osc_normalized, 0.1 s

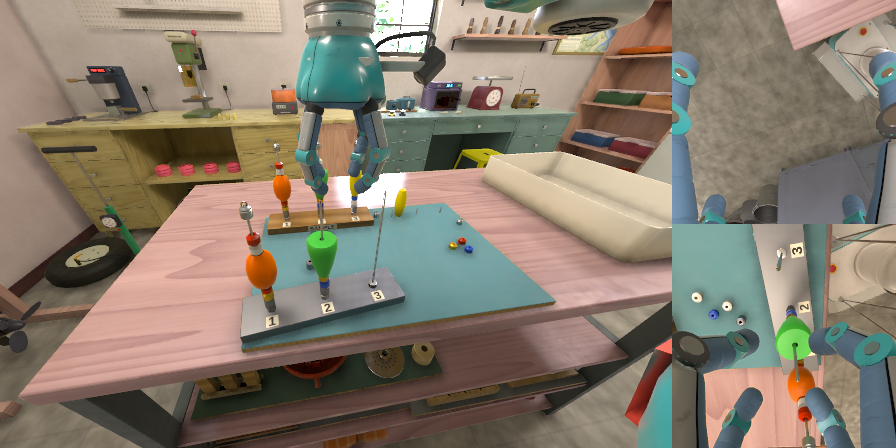R 364 -181 236, 0 0 -100, -34 94 0, 47, tips 0 -30 123, 30 0 123, 0 30 123, -30 0 123. L 476 258 403, 0 0 -100, 0 -100 0, 126, tips 0 73 123, 73 0 123, 0 -73 123, -73 0 123. Base. Head -32 34. Camera 152 -46 340, 70 -43 -57, -52 -85 0

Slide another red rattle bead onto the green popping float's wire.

[0.000, -0.029, -0.006, 0.000, 0.000, 0.000, 0.24, 0.000, 0.000, 0.000, 0.000, 0.000, 0.000, 0.000, 0.000, 0.000, 0.000, 0.000, 0.000, 0.000, 0.000, 0.000, 0.000, 0.000, 0.000, -1.00, 0.000, 0.000, 0.000, 0.000, 0.000, 0.000, 0.000, 0.000, 0.000, 0.000, 0.000, 0.000, 0.000, 0.000, 0.000, 0.000, 0.000]
